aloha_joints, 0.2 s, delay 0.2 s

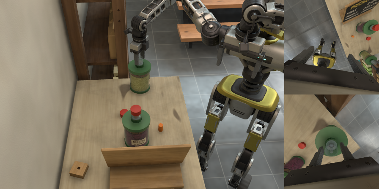R joints 61 129 -75 119 -78 74 75, 175 -531 194, 0 0 -100, -100 -10 0, 52. L joints 142 7 -99 78 141 -99 71, 342 -21 475, 0 0 -100, 0 -100 0, 110. Torso joints 485. Base. Camera 1115 122 1053, -59 -40 -70, -56 83 -1
[2.479, 0.126, -1.735, 1.359, 2.459, -1.732, 1.232, 1.00, 1.062, 2.245, -1.311, 2.070, -1.363, 1.296, 1.312, 0.48, 0.485, 0.000, 0.000, 0.000]

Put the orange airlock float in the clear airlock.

[2.478, 0.125, -1.736, 1.358, 2.458, -1.732, 1.231, 1.00, 1.050, 2.266, -1.180, 2.096, -1.293, 1.395, 1.343, 0.48, 0.485, 0.000, 0.000, 0.000]
